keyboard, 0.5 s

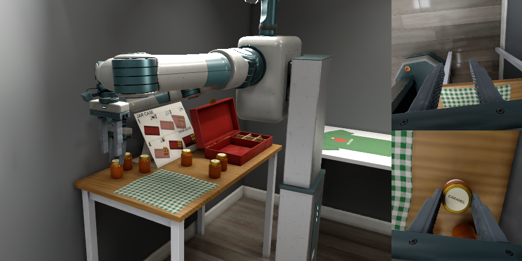R -370 619 1693, -9 99 -14, -84 0 54, 51. L -276 401 1196, 0 100 0, -87 0 49, 46. Base. Camera 700, 0 26 96, 100 -1 0

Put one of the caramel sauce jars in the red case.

R> d7 r27 s2 x13
